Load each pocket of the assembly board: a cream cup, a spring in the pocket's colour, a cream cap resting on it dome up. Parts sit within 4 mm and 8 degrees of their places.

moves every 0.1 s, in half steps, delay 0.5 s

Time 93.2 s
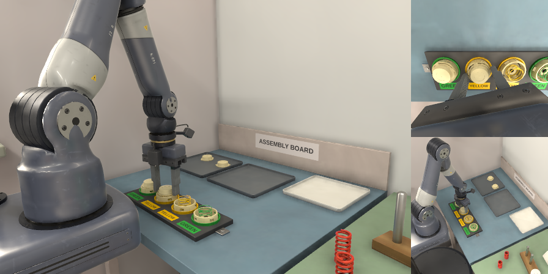C513 R472583450500600500585500447053e459443430

hold
R502488501
R505468507
R517462527500492500500
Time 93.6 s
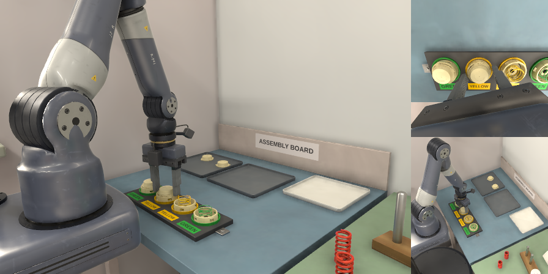C513 R471583450500600500585500447063e459443431

R535472559500476500500
R549488583500466500494
R552500591500464500500
R554504592503462500500
R554504592503460500500
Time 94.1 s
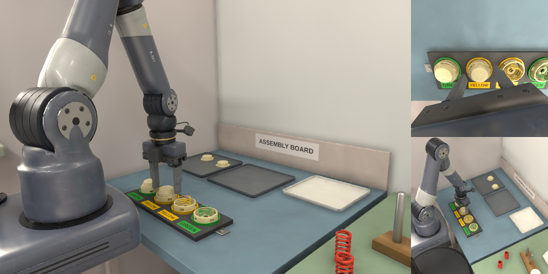C513 R472579451500600500585500448063e456440427

R555504591500462500500
R554506592500462500500
R554506592501462498500
R554504592501462498500
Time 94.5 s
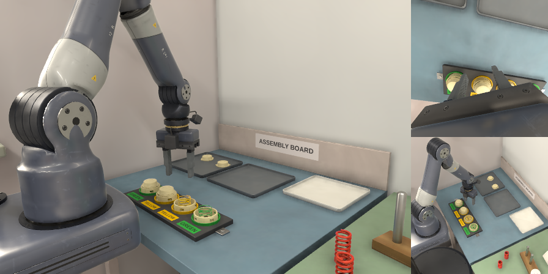C513 R483577469500600499596500470057e461446435

R554504592501462498500
R554506592503462500500
R552508588503462500500
R552512585501462498500
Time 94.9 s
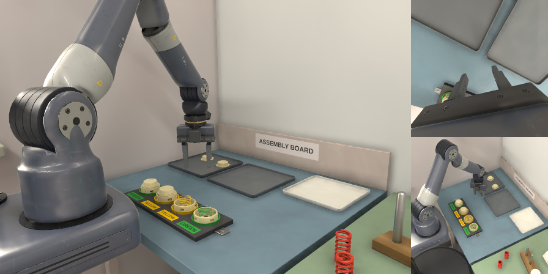C513 R495578490500600499600500500057e467456445

R540514568501462498500
R524514540503464500500
R512510520503472500500
R505506507501486498500
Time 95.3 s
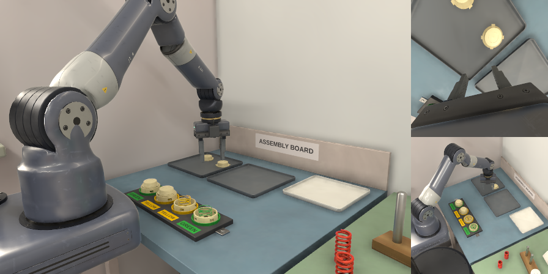C513 R506580510500600500596500528057e472469455

hold
hold
hold
hold
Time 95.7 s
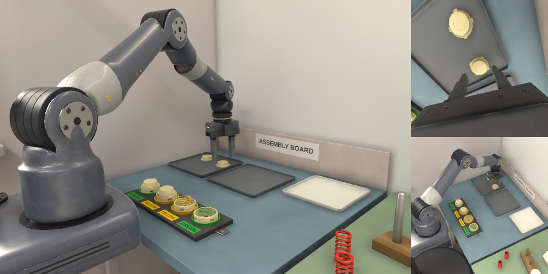C513 R514583522500600500585500553057e476481461

hold
hold
R500496497
hold
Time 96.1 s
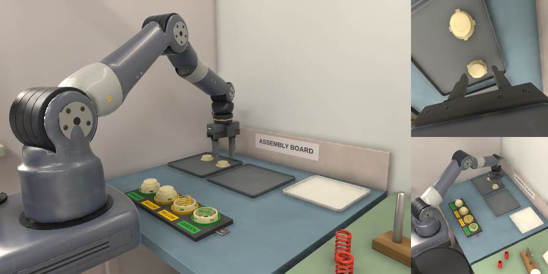C513 R514584523500600500583500556057e476481461

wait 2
R495504496500486500500
R490508497500474500500
R491512498500482500500
R498514499
R501516498
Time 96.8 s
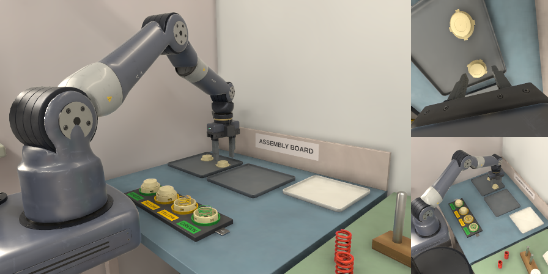C513 R514583523500600500583500556057e476481461

R500516497
R500512497
R500508497
hold
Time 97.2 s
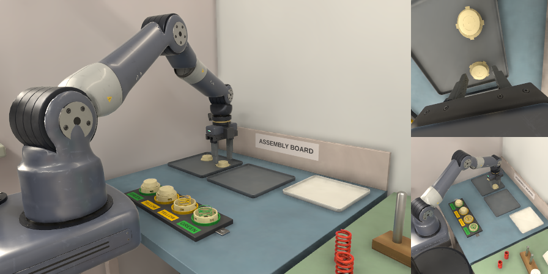C513 R513586523500600500576500565057e475482462

hold
R500498497500500500487
hold
hold
